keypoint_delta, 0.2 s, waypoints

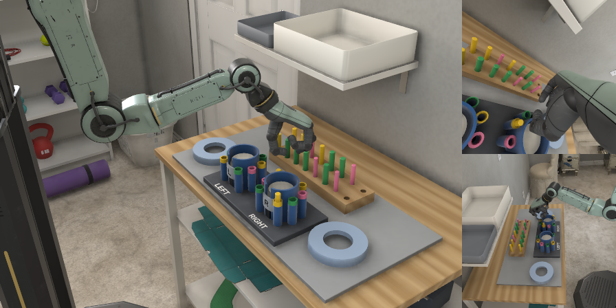R 134 688 1158, 1 99 -14, 98 1 20, 10, tips 22 36 129, 23 77 131, 8 53 89, -14 48 80. Base. Camera 857, -2 51 86, 100 4 0

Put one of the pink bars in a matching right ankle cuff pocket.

R511488486492503528500502533t500499500i500500500m500500500r500500500 B500500500
